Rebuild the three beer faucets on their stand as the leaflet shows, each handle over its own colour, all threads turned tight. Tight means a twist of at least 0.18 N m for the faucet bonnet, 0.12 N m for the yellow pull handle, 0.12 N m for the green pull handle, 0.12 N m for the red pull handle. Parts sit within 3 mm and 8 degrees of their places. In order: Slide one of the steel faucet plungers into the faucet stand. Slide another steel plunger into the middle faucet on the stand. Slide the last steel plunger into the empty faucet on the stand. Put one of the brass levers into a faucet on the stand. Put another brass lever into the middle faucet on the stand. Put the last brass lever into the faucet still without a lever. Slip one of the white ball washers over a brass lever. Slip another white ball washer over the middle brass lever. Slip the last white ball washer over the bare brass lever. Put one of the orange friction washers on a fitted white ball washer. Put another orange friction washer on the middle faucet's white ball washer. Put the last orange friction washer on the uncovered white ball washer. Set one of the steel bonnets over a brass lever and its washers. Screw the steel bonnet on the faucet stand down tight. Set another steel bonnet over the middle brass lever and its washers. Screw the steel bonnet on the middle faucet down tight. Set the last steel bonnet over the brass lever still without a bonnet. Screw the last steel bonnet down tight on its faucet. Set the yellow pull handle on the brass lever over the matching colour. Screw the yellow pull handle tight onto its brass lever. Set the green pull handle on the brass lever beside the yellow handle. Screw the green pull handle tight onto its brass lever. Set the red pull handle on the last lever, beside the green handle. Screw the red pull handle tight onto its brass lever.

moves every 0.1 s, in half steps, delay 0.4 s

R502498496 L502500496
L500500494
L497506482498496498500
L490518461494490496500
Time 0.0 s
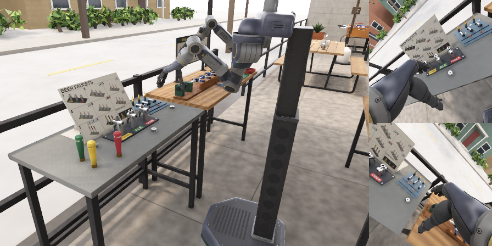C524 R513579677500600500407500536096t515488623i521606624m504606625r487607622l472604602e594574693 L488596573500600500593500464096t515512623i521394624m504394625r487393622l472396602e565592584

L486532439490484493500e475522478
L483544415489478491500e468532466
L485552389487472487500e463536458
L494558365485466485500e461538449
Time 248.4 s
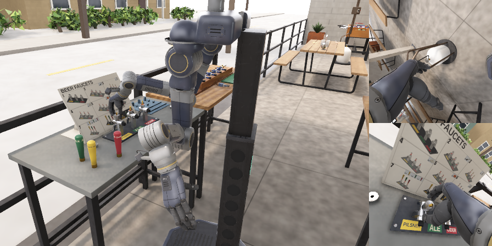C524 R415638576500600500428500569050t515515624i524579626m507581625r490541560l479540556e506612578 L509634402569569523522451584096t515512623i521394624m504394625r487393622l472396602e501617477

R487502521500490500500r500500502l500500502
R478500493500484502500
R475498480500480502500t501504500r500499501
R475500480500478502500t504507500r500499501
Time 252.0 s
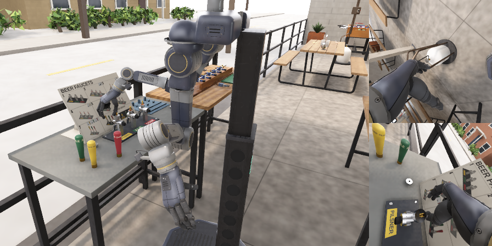C524 R407638576499600501413500452043t506521623i524579626m507580626r490540566l478540559e503608591 L508634403569569523522451584096t515512623i521394624m504394625r487393622l472396602e500617477

R510502471498480500500t511502501
R502502472498480498500t510508501
R493500478500480500500t507511501
R487500483500478500500t503514500
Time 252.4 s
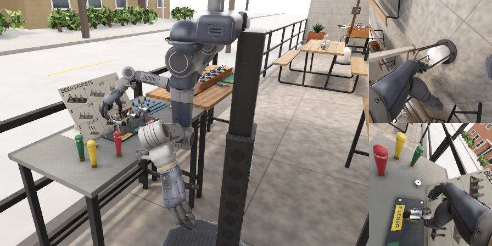C524 R411638572499600501422500438062t508503624i524579626m507580626r490540566l478540559e504608591 L509634403569569523522451584096t515512623i521394624m504394625r487393622l472396602e501617477

R484500493500478500500t499516500
R484500503500480500500t496514499
R485500511500480502500t494511500
R491500517500478502500t488506500
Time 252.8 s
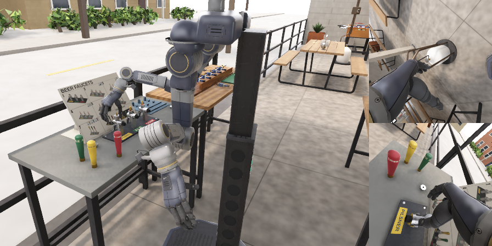C524 R410639567500600500432500426058t522506624i524579626m507580626r490540566l478540559e500606592 L509634403569569523522451584096t515512623i521394624m504394625r487393622l472396602e501617477

R501500522500478500500t489499500
R509502523500478500500t489494500
R519502519500478500500t492490501
R525502516500478500500t495487501
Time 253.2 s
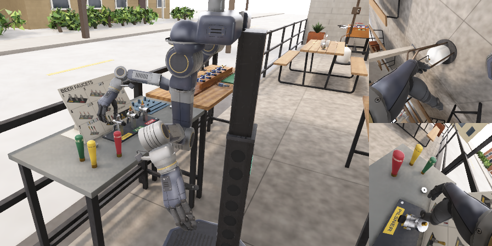C524 R407639567500600500445500417040t522525623i524579626m507580626r490540566l478540559e494602594 L509634402569569523522450584096t515512623i521394624m504394625r487393622l472396602e501617477

R531502510500478498500t500485501
R536502502498480498500t504485501
R536502494498480498500t508488502
R535502488500480498500t512494502
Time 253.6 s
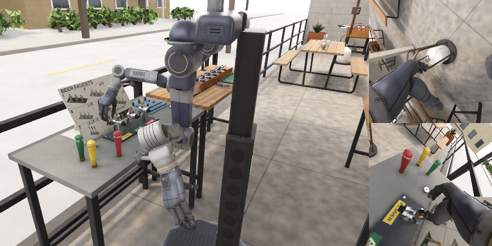C524 R409639571499600501459500409041t508524623i524579626m507580626r490540566l478540559e492600596 L508634402569569523522450584096t515512623i521394624m504394625r487393622l472396602e501617477

R536502494500488498500t513501502
R532502506t512506501
R504502524t505507500
R480504537t499506500
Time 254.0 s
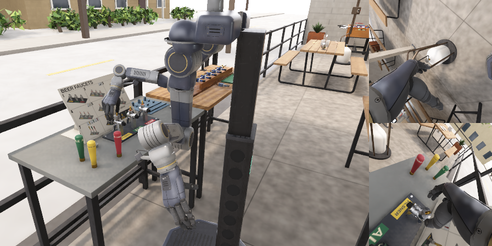C524 R415639571499600500474500403060t508504624i524579626m507580626r490540566l478540559e493600597 L509634403569569523522451584096t515512623i521394624m504394625r487393622l472396602e501617477

R480502527t497504500
Rt497503500
R502498500
hold
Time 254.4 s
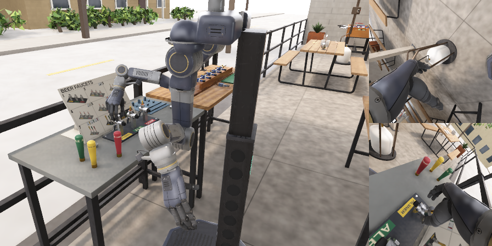C524 R416639575500600500476500403053t518512625i524579626m507580626r490540566l478540559e494600598 L509634402569569523522451584096t515512623i521394624m504394625r487393622l472396602e501617477

Rt500504500i500495500m500495500
Rt500512500i500488500m500487500
Ri500487500m500487500
Rt500512500i500494500
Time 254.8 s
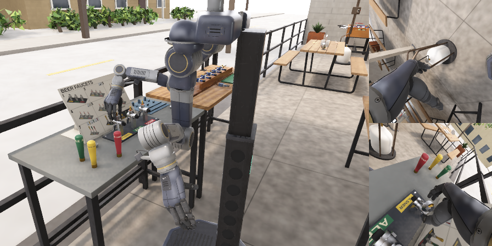C524 R415639576500600500475500403050t515514625i524579626m507580626r490540566l478540559e493599598 L509634403569569523522451584096t515512623i521394624m504394625r487393622l472396602e501617477

Rt500501500i500494500m500494500
Rt500509497i499495498m499496498r500500499
Rt502523492i498488496m499489495r500500497l501500498
Rt503534486i498485494m499485492
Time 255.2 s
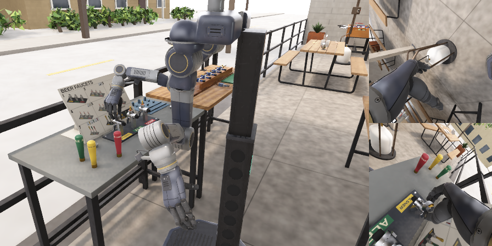C524 R415640576500600500475500403027t515525625i524567626m507567626r490540566l478540559e493599598 L509634403569569523522451584096t515512623i521394624m504394625r487393622l472396602e501617477

R502498500500506500500t504534486i498485495m499485493r500500497l501500497
R502498498500536500500t504534486i498484494r500500497e530522500
R502498498500568502500m500484493r500500497l500500498 Le502500500
R502498498500584502500t503533486m500485493r500500497l500500498
R502498498500582500500t503530488i498486495m500486494r500500497l500501498
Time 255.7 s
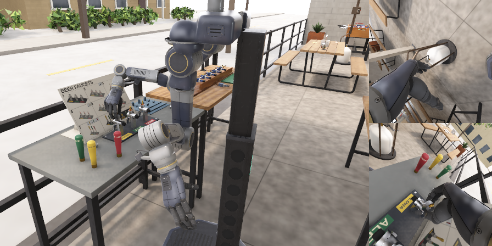C524 R415640576500600500475500403023t515527624i524564625m506565625r490540563l479540557e493599598 L509634403569569523522451584096t515512623i521394624m504394625r487393622l472396602e501617477

R500496498500550500500t504527490i498488496m500487495l500501498
R500496500500518502500t504525491i498489496m500488495r500501498l500501498
Rt505524492i498490497m500489495l500501498
R502496500500500500500t504523493
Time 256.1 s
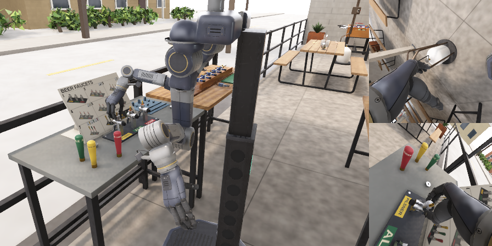C524 R415640576500600500431500428022t514527624i524564625m505565625r490540560l479540554e506608593 L509634403569569523522451584096t515512623i521394624m504394625r487393622l472396602e501617477

Rt504522493i498490497m500490496r500501499l500501499
R502498498500506500500t504521493i498490497
R502498498500542500500t504522493r499501499
R502498498500582500500t504525491i498488496m500488495r499501499
